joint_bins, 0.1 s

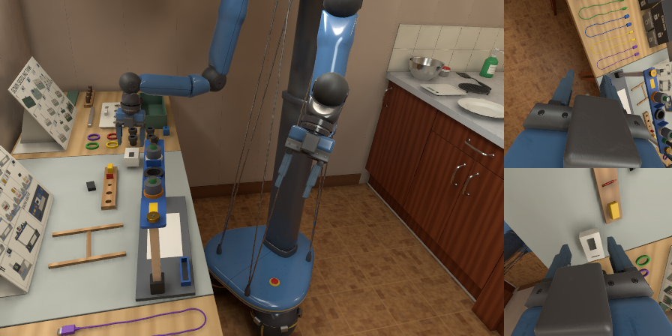R joints 14 7 93 0 -96 -64, 481 -318 122, 7 -1 -100, 77 -64 6, 70. L joints 33 18 116 11 -100 4, 540 465 363, 56 14 -81, 47 -87 18, 51. Torso joints 820. Base. Camera 1109 850 813, -64 -57 -52, -70 71 8

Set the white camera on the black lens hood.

134 130 121 128 129 117 190 128 128 128 128 128 128 140 128 128 128 128
